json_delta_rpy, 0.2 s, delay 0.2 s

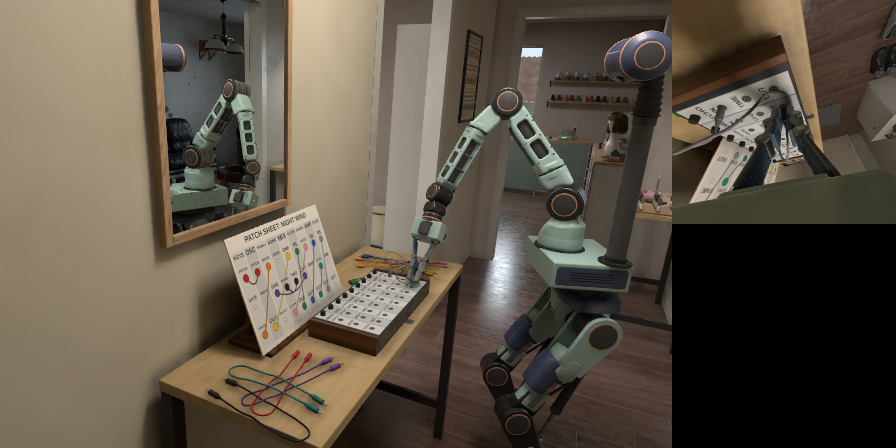R 487 77 886, 25 46 -85, -88 47 -1, 11. Base. Camera 622 1502 1450, 8 -96 -28, -99 -9 3

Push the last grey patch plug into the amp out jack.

{"arm": {"position": {"x": -0.8, "y": -0.6, "z": -7.9}, "grip": 0.00}}
